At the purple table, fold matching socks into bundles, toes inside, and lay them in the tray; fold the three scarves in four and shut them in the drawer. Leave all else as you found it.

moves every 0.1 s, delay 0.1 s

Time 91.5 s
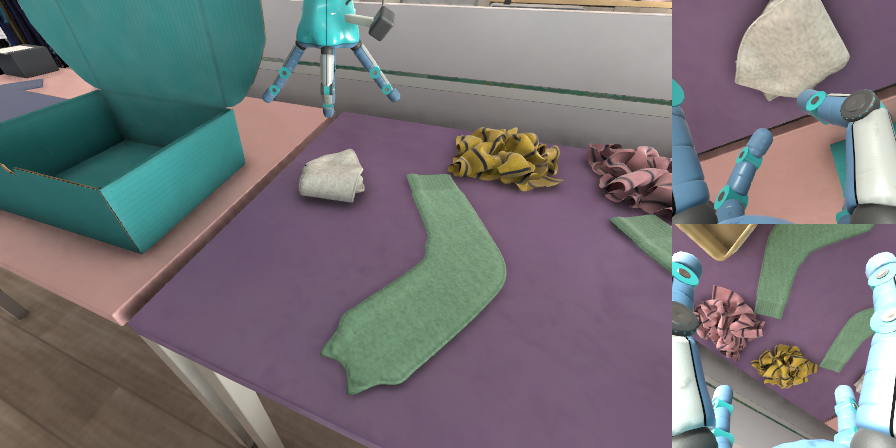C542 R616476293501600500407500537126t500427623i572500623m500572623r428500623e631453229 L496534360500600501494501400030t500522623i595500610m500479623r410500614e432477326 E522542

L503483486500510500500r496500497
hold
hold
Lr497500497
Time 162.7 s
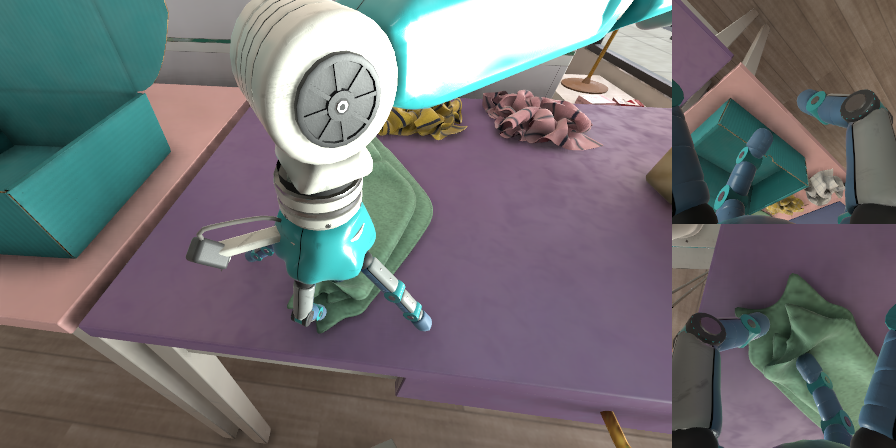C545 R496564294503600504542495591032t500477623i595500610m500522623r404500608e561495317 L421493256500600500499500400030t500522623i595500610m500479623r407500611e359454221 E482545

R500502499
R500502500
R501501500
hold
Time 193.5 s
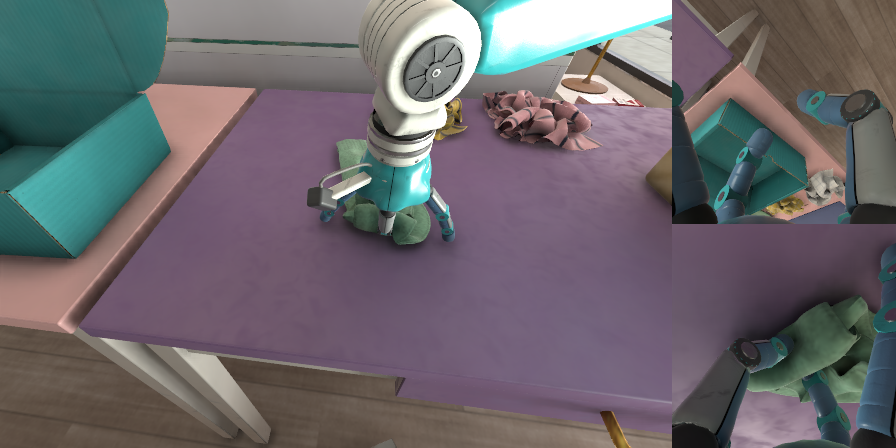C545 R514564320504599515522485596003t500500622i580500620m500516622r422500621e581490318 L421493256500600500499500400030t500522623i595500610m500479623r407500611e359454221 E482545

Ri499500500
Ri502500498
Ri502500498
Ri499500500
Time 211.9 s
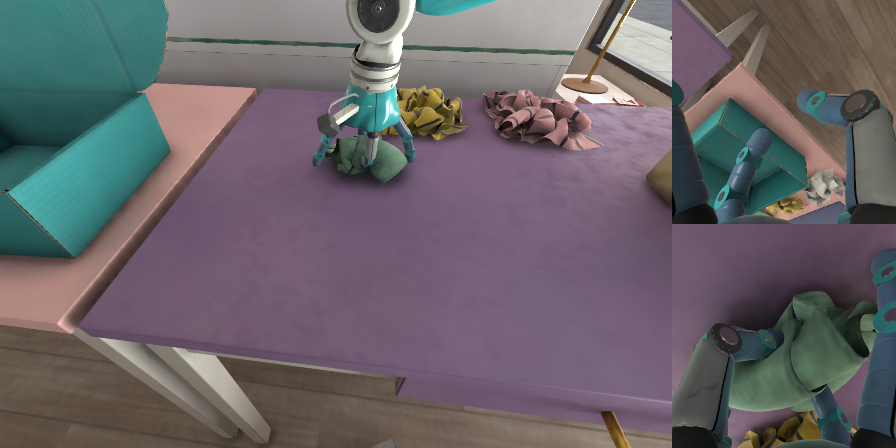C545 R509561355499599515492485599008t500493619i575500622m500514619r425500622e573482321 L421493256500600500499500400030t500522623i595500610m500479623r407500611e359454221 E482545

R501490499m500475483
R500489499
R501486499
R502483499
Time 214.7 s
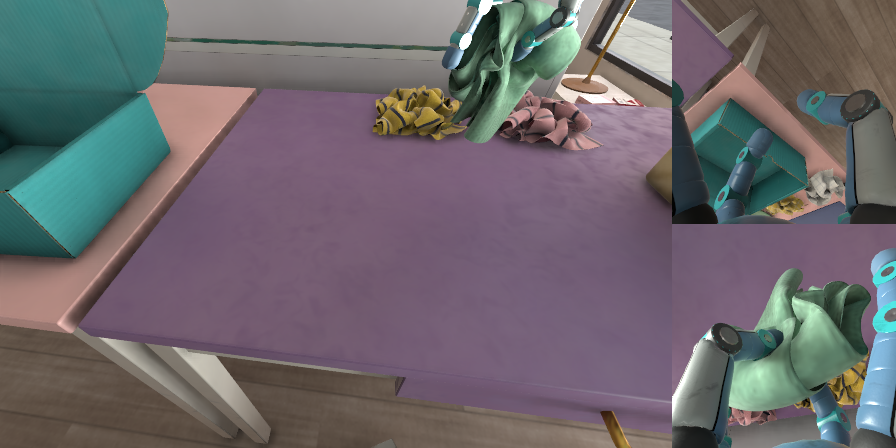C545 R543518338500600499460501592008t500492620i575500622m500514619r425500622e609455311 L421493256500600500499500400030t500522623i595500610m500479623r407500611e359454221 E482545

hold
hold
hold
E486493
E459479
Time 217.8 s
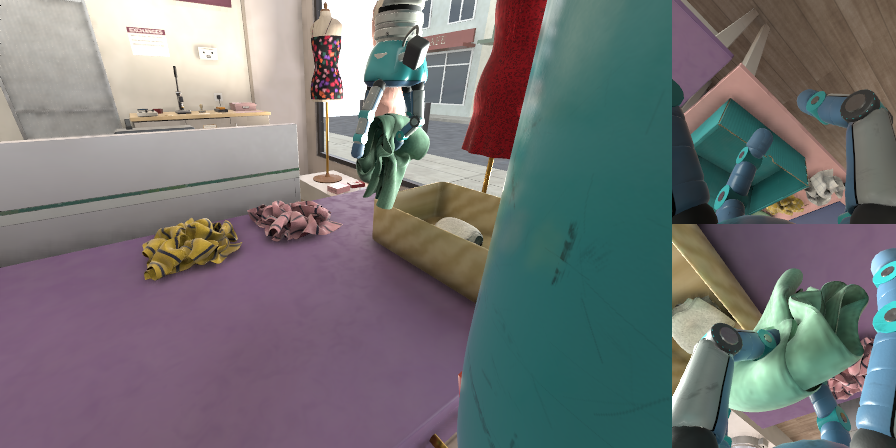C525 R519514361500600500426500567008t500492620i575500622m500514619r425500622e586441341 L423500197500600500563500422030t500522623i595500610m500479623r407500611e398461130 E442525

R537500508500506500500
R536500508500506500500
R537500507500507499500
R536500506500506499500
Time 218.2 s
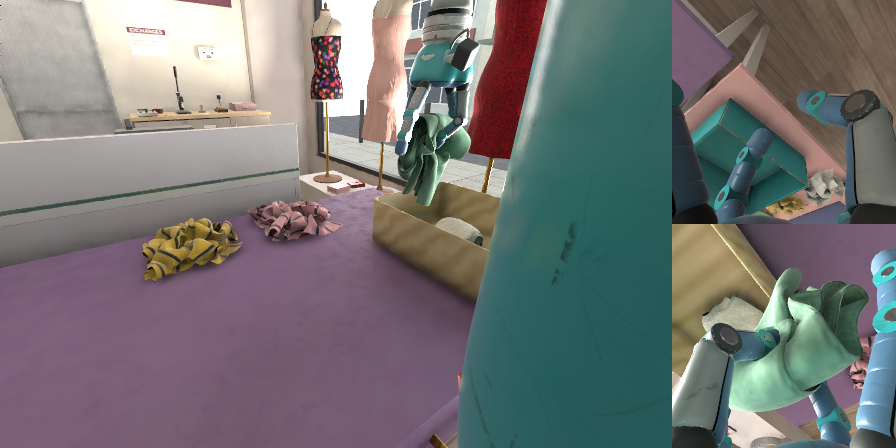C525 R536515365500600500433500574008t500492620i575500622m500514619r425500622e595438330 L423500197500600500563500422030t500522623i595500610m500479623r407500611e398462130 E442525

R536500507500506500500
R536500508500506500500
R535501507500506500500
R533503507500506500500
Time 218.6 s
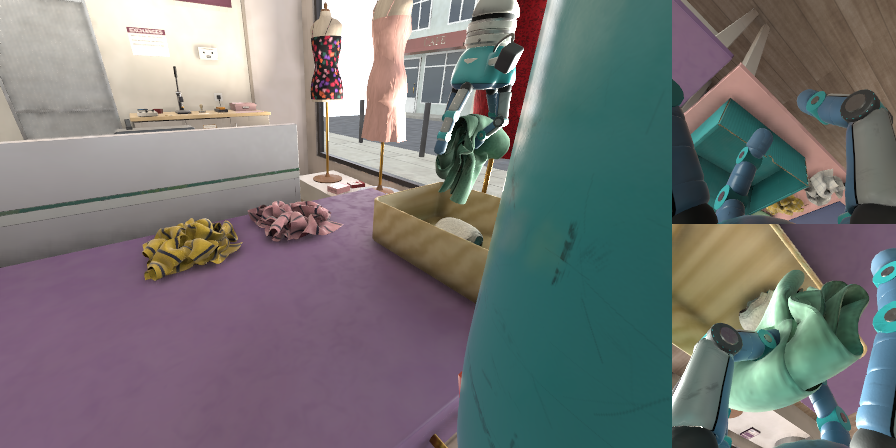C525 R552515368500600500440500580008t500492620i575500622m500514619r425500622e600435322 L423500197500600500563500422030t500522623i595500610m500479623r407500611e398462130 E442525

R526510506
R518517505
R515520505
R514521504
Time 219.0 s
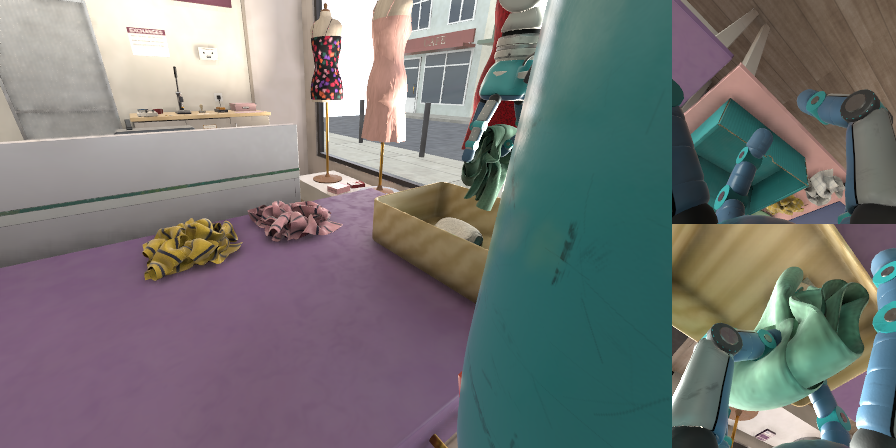C525 R564520371500600499444501583008t500492620i575500622m500513619r425500622e602434319 L423500197500600500563500422030t500522623i595500610m500479623r407500611e398462130 E442525

R514520504501501500500e500506505
R514519504
R508511503
R503503500
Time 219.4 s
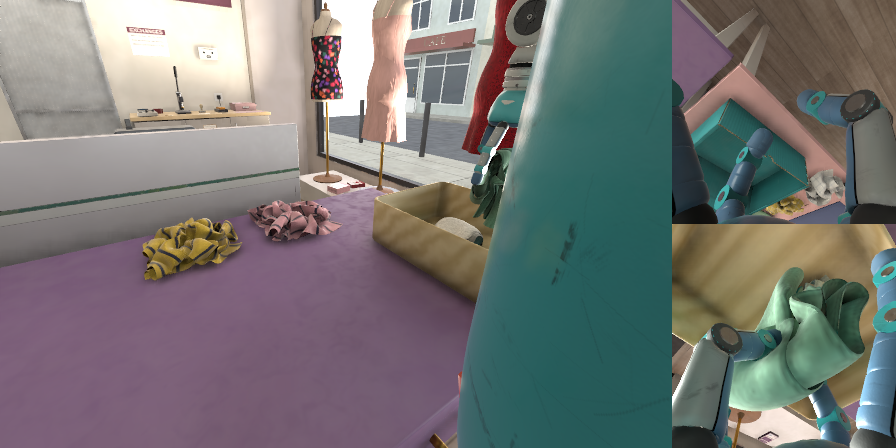C525 R570529373500600500444500583008t500492620i575500622m500513619r425500622e601436321 L423500197500600500563500422030t500522623i595500610m500479623r407500611e398461130 E442525

hold
hold
hold
hold
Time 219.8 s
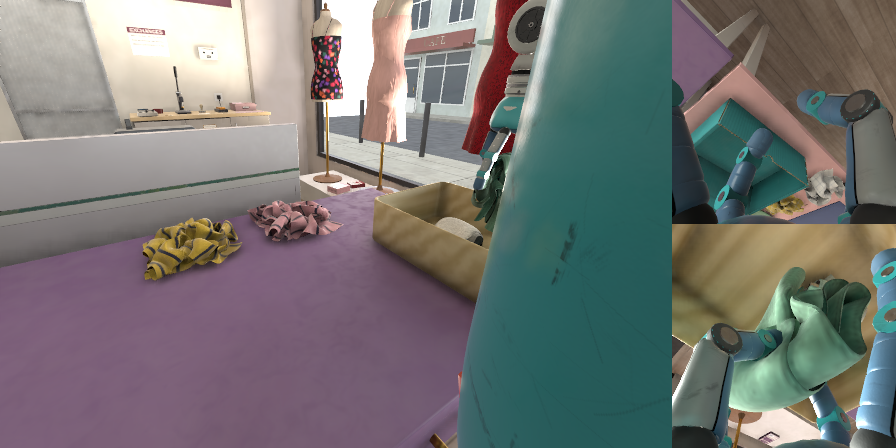C525 R571530373500600500444500583008t500492620i575500622m500513619r425500622e601436321 L423500197500600500563500422030t500522623i595500610m500479623r407500611e398461131 E442525

hold
hold
hold
hold
R500511500
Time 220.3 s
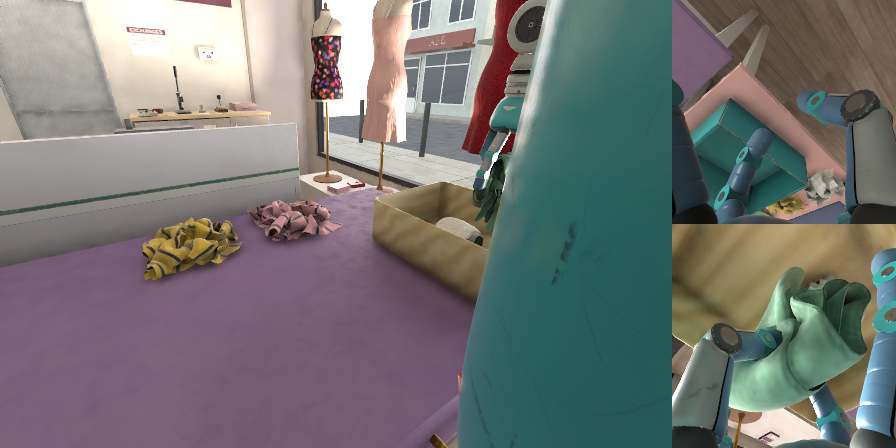C525 R571530373500600500444500583008t500492620i575500622m500513619r425500622e601436321 L423500197500600500563500422030t500522623i595500610m500479623r407500611e398461130 E442525

R501523500
R502527501
R502526501
R501522500
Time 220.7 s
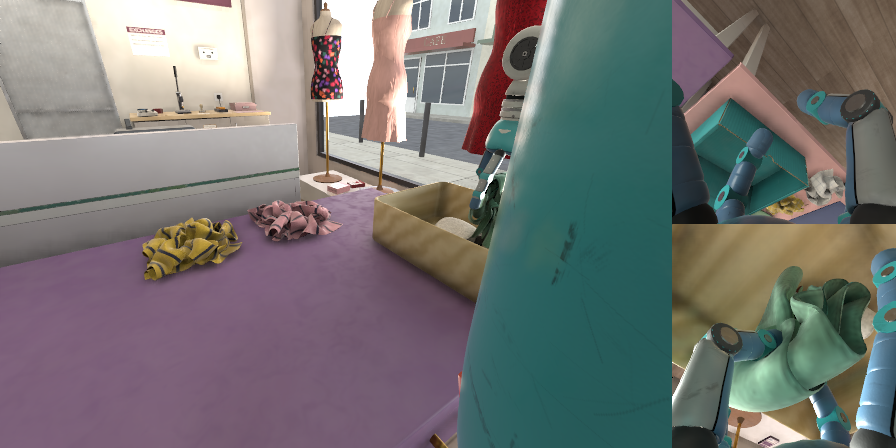C525 R571540373500600500444500583008t500492620i575500622m500513619r425500622e599438326 L423500197500600500563500422030t500522623i595500610m500479623r407500611e398461130 E442525

R501518499
R501516499
R501513499
R501512499
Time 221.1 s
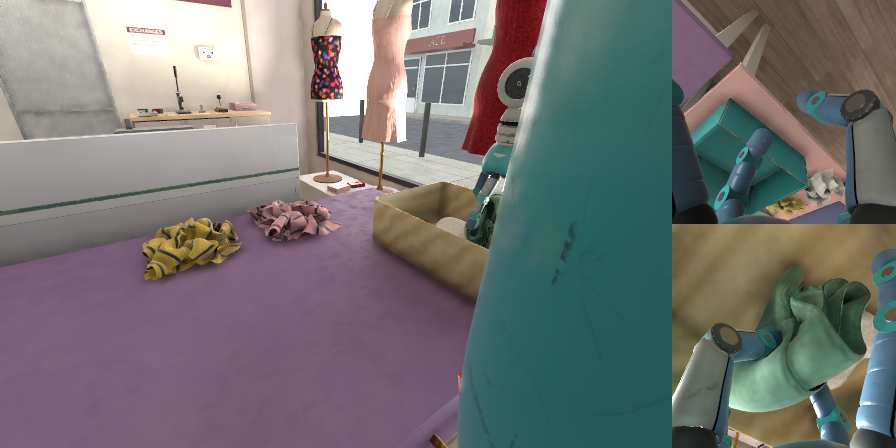C525 R571549373500600500444500583008t500492620i575500622m500513619r425500622e596440331 L423500197500600500563500422030t500522623i595500610m500479623r407500611e398461130 E442525

R501512499
R502510497499500500500
R503508495
R504507494499500499500
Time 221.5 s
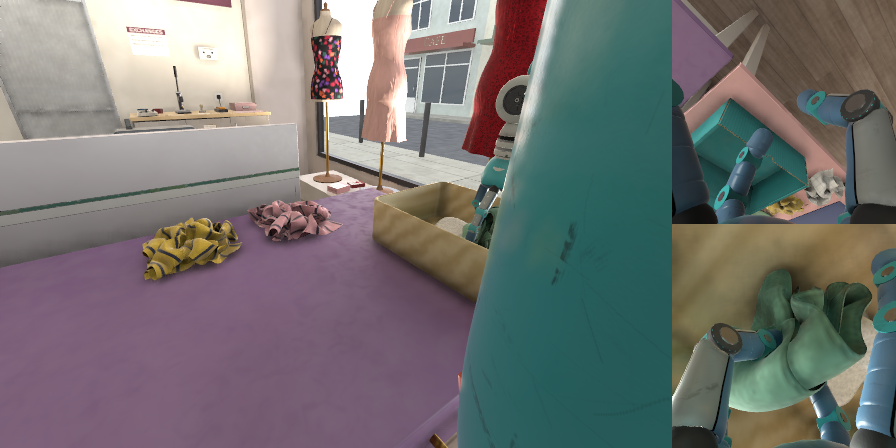C525 R572554372500600499444501583008t500492620i575500622m500513619r425500622e594442335 L423500197500600500563500422030t500522623i595500610m500479623r407500611e399461130 E442525

R505507493498500498500
R504507494498501499500
R504507495498501499500
R504507494498500499500
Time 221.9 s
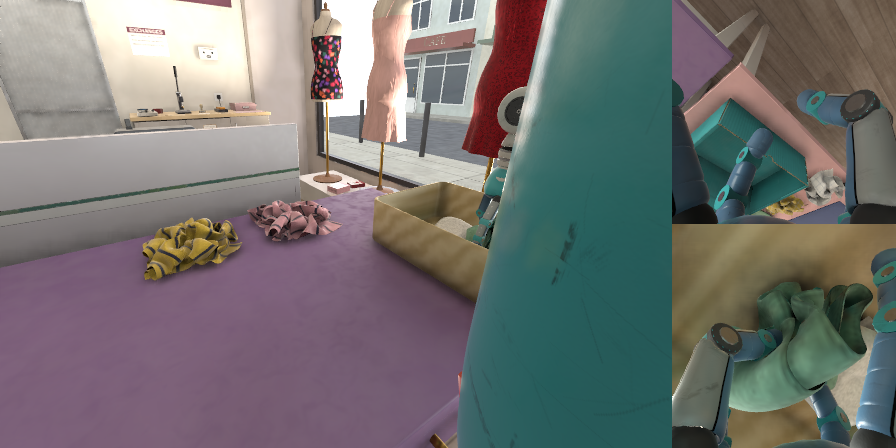C525 R574557370502600497445504583008t500492620i575500622m500513619r425500622e593443336 L423500197500600500563500422030t500522623i595500610m500479623r407500611e399461130 E442525

R505507493498500499500m500476484
R505507493498500499500
R505506494499500499500
R505506493499500498500
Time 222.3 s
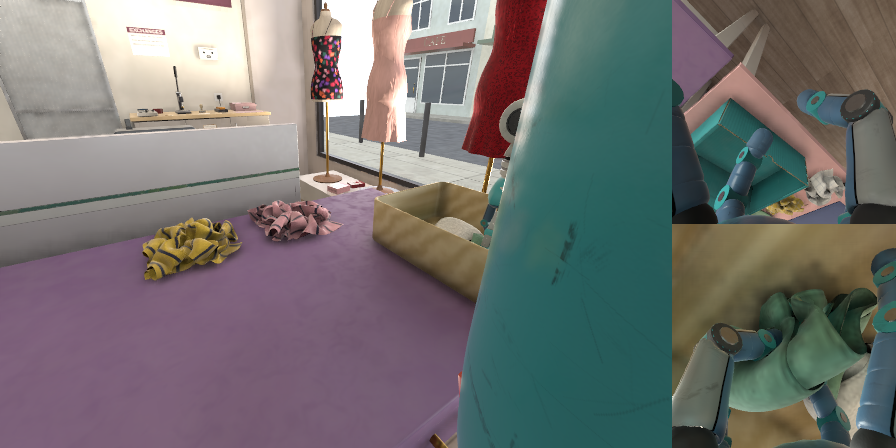C525 R576561367504600494444507583008t500492620i575500622m500513619r425500622e591444338 L423500197500600500563500422030t500522623i595500610m500479623r407500611e398461130 E442525

R504506492498500498500
R504506493498500499500
R505506494m500476484
R505506494499500499500
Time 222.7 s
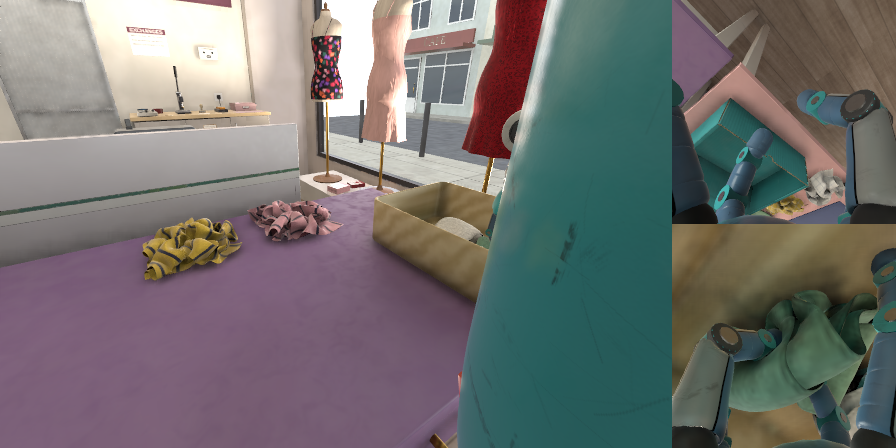C525 R578564364506599491444510582008t500492620i575500622m500513619r425500622e590446340 L423500197500600500563500422030t500522623i595500610m500479623r407500611e399461130 E442525

R504506494498500499500
R503505496
R502504498t500517488
R501502498
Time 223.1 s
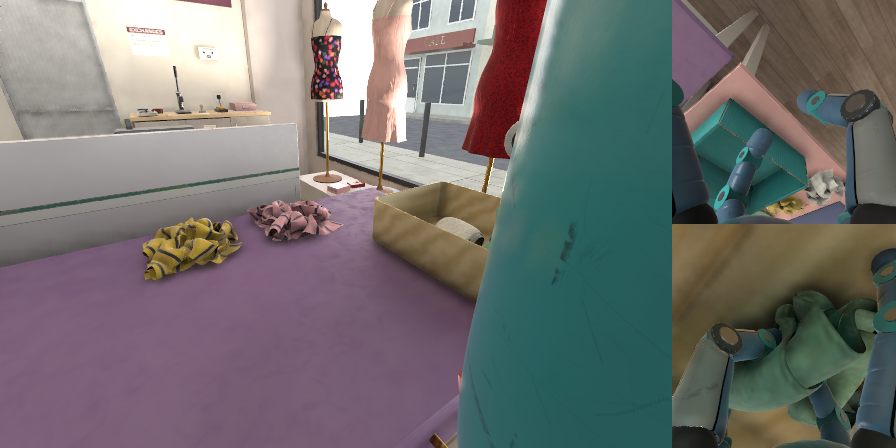C525 R579567362507599490444512582008t500492620i575500622m500513619r425500622e589447342 L423500197500600500563500422030t500522623i595500610m500479623r407500611e399461130 E442525

hold
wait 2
Rt500495500m500505503
Rt500487502m500510504
Rt500486502
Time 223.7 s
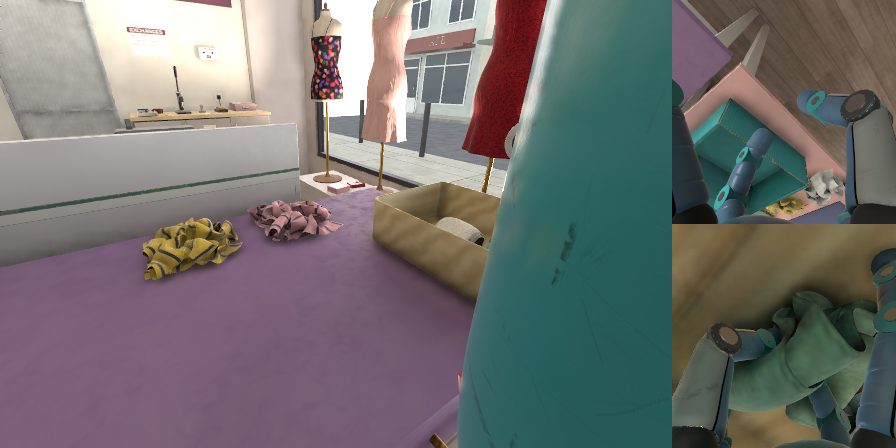C525 R579567361507599490444512582010t500490620i575500622m500513619r425500622e588447342 L423500197500600500563500422030t500522623i595500610m500479623r407500611e399461131 E442525

Rt500485502
Rt500484501
Rt500484501
hold
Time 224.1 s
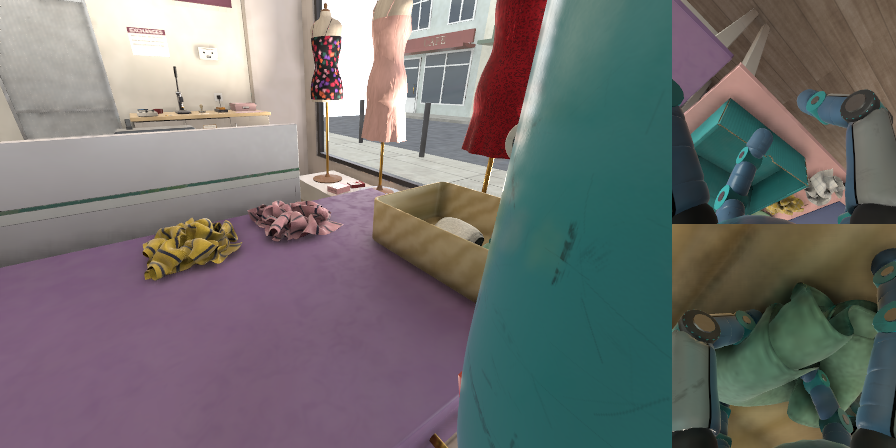C525 R579567361507599490444512582033t500472623i575500622m500518621r425500622e588447342 L423500197500600500563500422030t500522623i595500610m500479623r407500611e398461131 E442525

hold
hold
hold
R500495500
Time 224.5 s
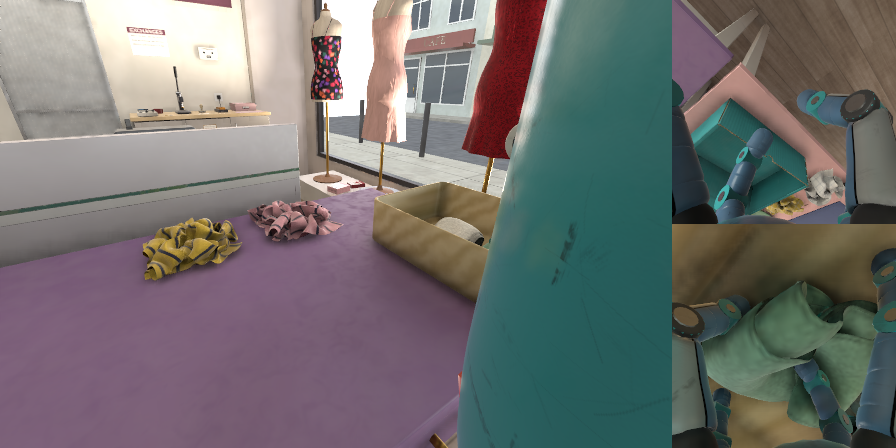C525 R579567361507599490445512582044t500461623i575500622m500518621r425500622e588447342 L423500197500600500563500422030t500522623i595500610m500479623r407500611e398461131 E442525

R501491500
R501488499
R500488499
R501488499
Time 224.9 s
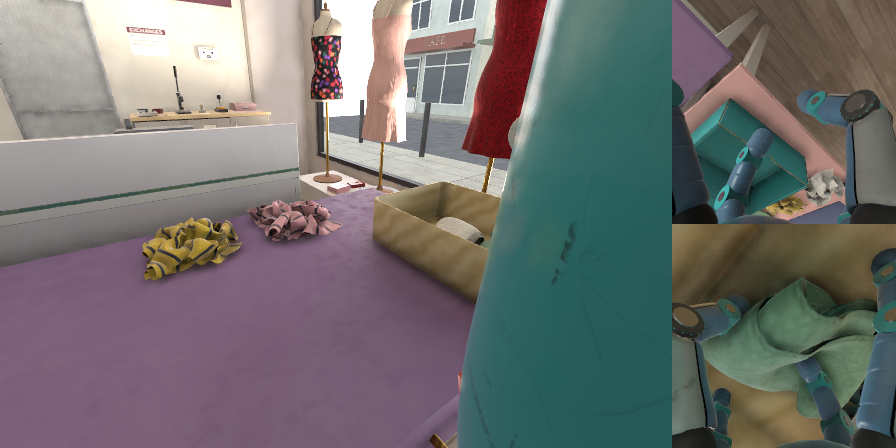C525 R580564361507599490444512582048t500461623i575500622m500522623r425500622e590445340 L423500197500600500563500422030t500522623i595500610m500479623r407500611e398461130 E442525

R501488499
R501488499
R501486499
R500481499502498502500
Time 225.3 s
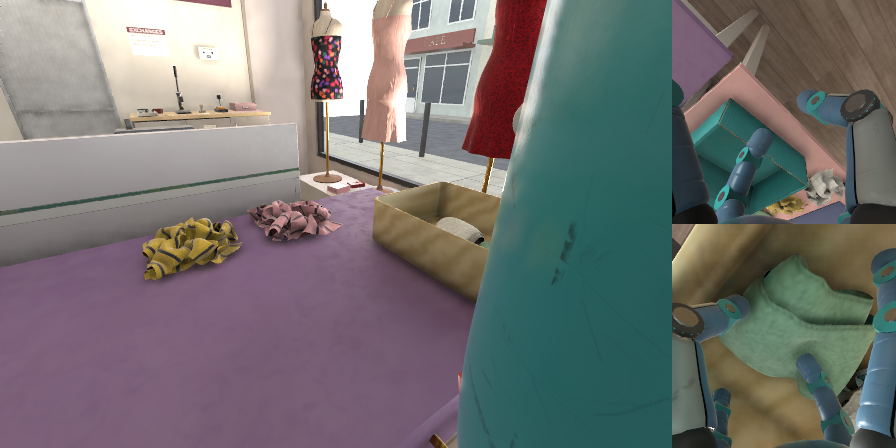C525 R580559361507599490445512582049t500461623i575500622m500523623r425500622e593442336 L423500197500600500563500422030t500522623i595500610m500479623r407500611e398461131 E442525

R499475500504496503500
R499472500505496504500
R498472501505495504500
R495472502504492503500
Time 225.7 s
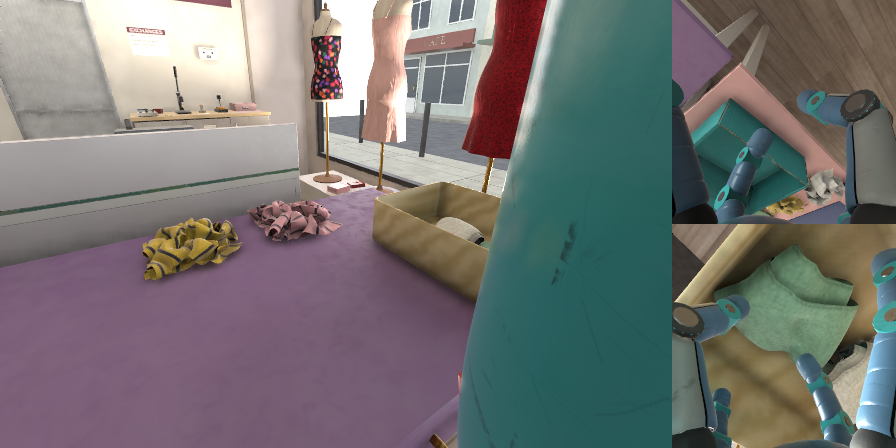C525 R579548361503600496440505580049t500461623i575500622m500523623r425500622e598437327 L423500197500600500563500422030t500522623i595500610m500479623r407500611e398461131 E442525

R492472503503489502500
R489472504502486502500
R487472506500484501500
R486473506500482500500
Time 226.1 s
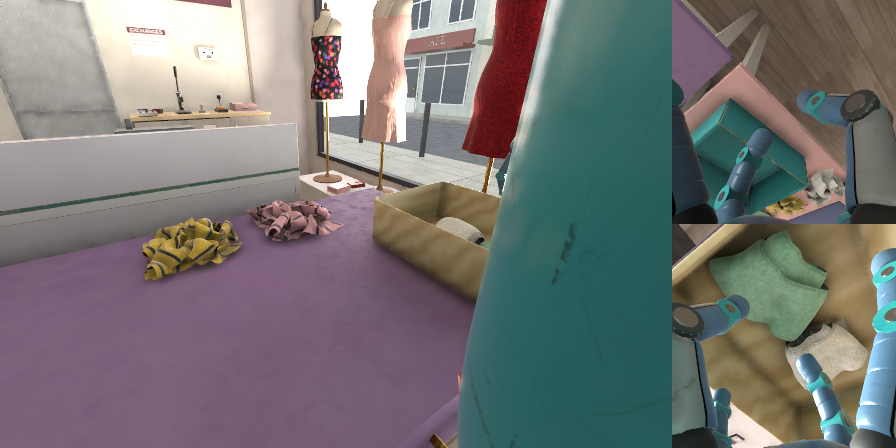C525 R575536363500600500426500567049t500461623i575500622m500523623r425500622e601432318 L423500197500600500563500422030t500522623i595500610m500479623r407500611e398461131 E442525

R486474506500483500500
R492484503500490500500
R497494501
hold
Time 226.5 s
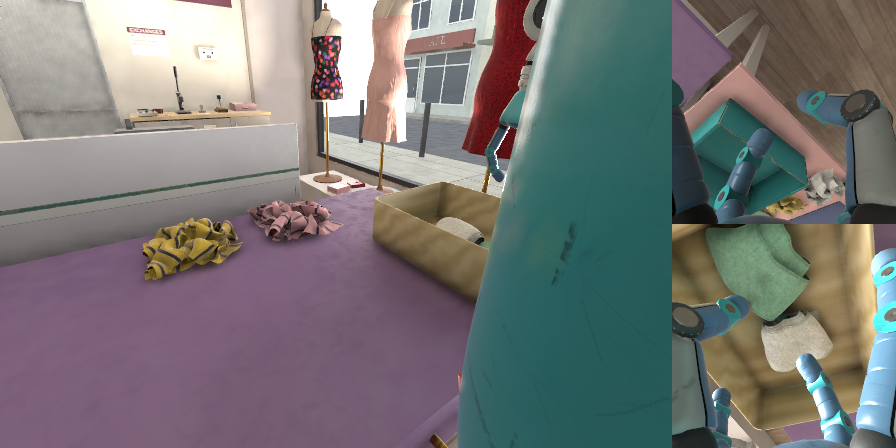C525 R571527364500600500414500552049t500461623i575500622m500523623r425500622e602431315 L423500197500600500563500422030t500522623i595500610m500479623r407500611e399461131 E442525

hold
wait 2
R501500500
hold
hold
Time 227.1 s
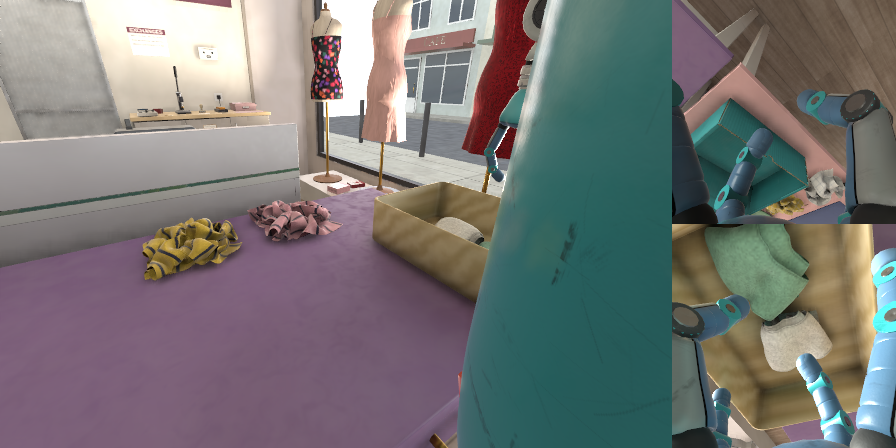C525 R570528365500600500415500552049t500461623i575500622m500523623r425500622e602431315 L423500197500600500563500422030t500522623i595500610m500479623r407500611e398461130 E442525

R500499500
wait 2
R482498507t500509500i521500486m500498500r479500487
R463496514500501500500t500512500
R456496518500502500500t500513500e488512530
R457496517500502500500t500510500
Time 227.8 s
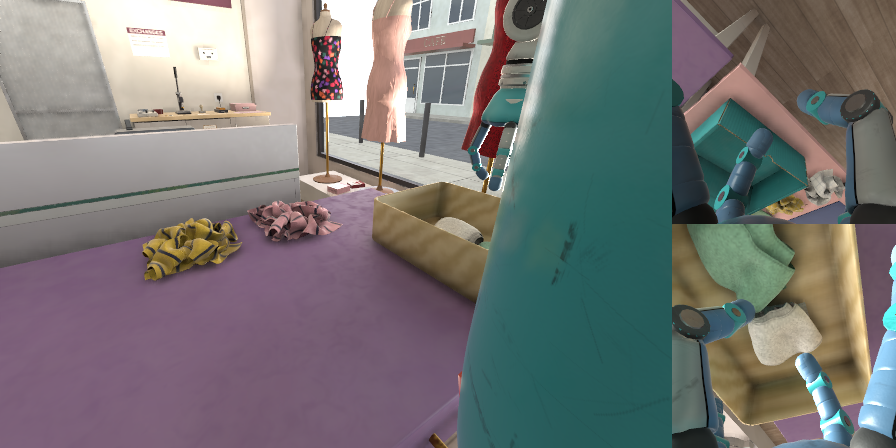C525 R562527368500600500415500552041t500467624i589500614m500522623r411500614e599433321 L423500197500600500563500422030t500522623i595500610m500479623r407500611e398461131 E442525

R458496517500502500500t500506498i501500499m500490497r499500499
R458496516t500503499i501500499m500500501r499500499
R458497516500501500500t500505498i500500501m500495498
R459498516500502500500t500510497i498500502m500490495r504500503
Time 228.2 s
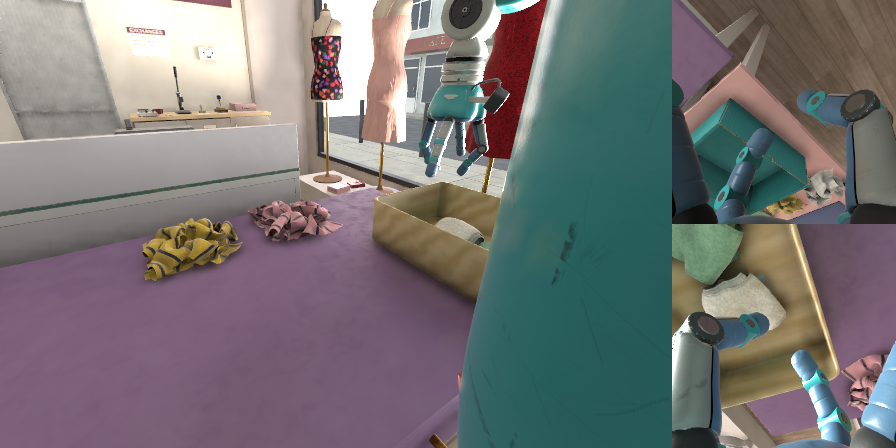C525 R543526375500600500416500555026t500477622i595500609m500516622r405500609e592439334 L423500197500600500563500422030t500522623i595500610m500479623r407500611e398462130 E442525

R464502516500502500500t500499501i501500500m500501500r499500499
R468506516t500498502m500506502
R469507515501502500500
R469507515
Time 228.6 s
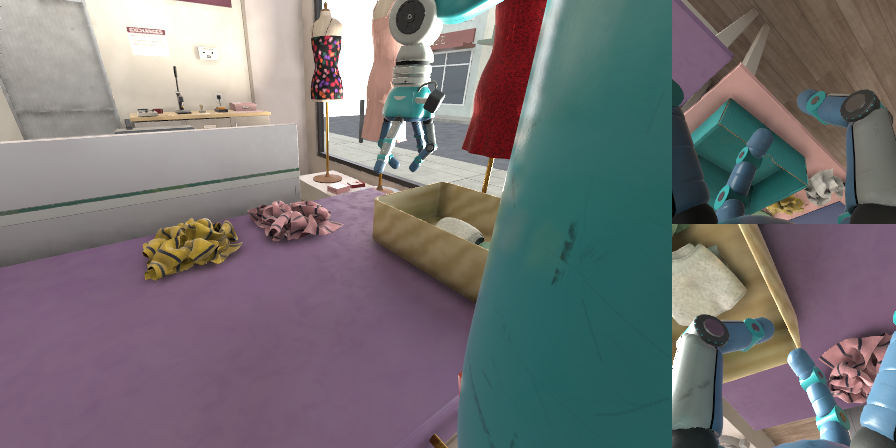C525 R527527383500600499418501557022t500480622i596500609m500515621r405500609e582446346 L423500197500600500563500422030t500522623i595500610m500479623r407500611e399461130 E442525

R469507515500502500500
R469507515
R469508516500501501500
R470508516501502500500
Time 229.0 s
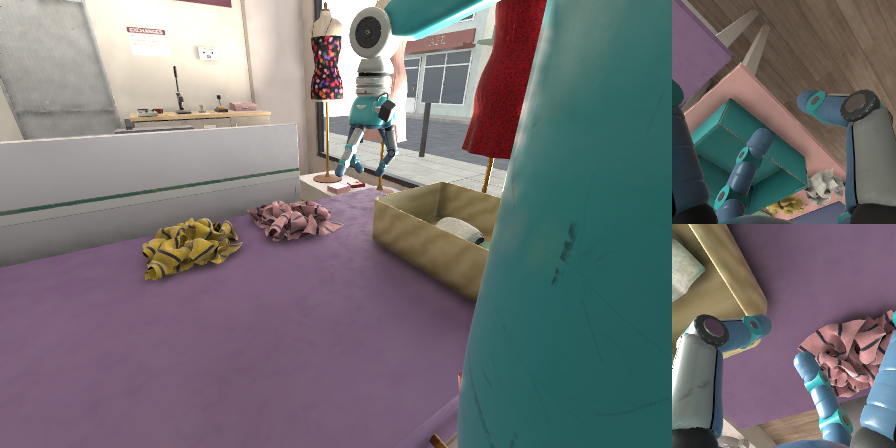C525 R512531389500600499420501559028t500479623i596500608m500520623r404500608e570453354 L423500197500600500563500422030t500522623i595500610m500479623r407500611e399461130 E442525

R469507515501502500500e468511511
R471506513e469510509
R482503508
R496501502500501500500
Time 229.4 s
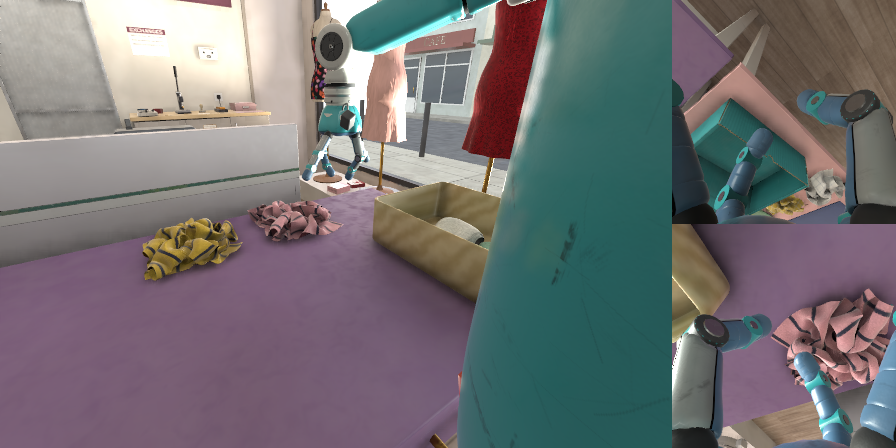C525 R498535396500600499421500561028t500479623i596500608m500520623r404500608e557459359 L423500197500600500563500422030t500522623i595500610m500479623r407500611e399461130 E442525

hold
hold
hold
hold
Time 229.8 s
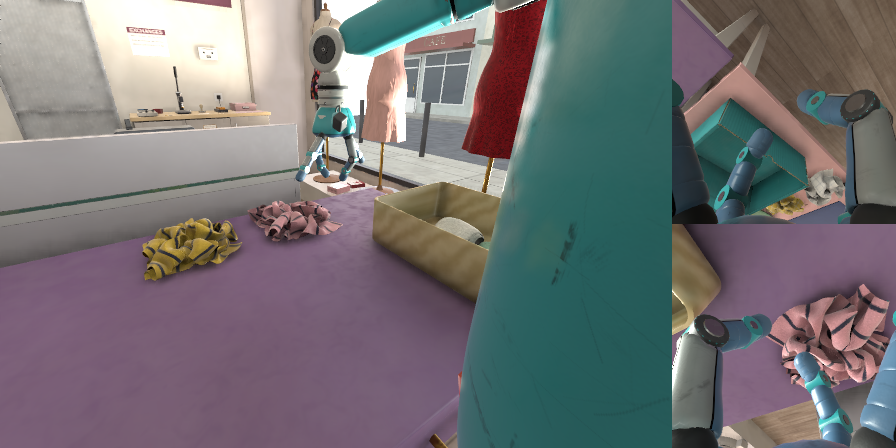C525 R497535397500600499421501562028t500479623i596500608m500520623r404500608e555460359 L423500197500600500563500422030t500522623i595500610m500479623r407500611e398461130 E442525

R501500503500507500500
R501502505500515500500
R500504505500518500500
R500504505500518500500
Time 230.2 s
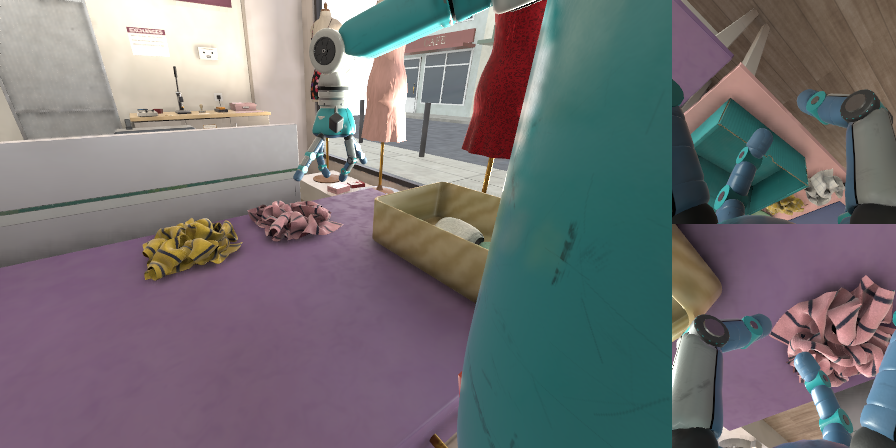C525 R497536398500600499429501570028t500479623i596500608m500520623r404500608e555461359 L423500197500600500563500422030t500522623i595500610m500479623r407500611e398461130 E442525

R500503505500518500500
R501502505500518500500
R501503504500517500500
R500503505500517500500
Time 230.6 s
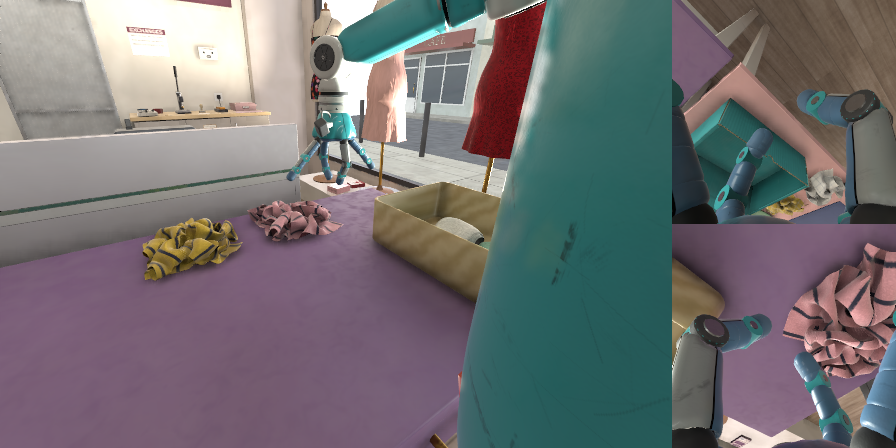C525 R497538400500600499451501587028t500479623i596500608m500520623r404500608e553462360 L423500197500600500563500422030t500522623i595500610m500479623r407500611e399461130 E442525

R500503505500518500500
R500503505500518500500
R500504505500517500500
R501504505500518500500
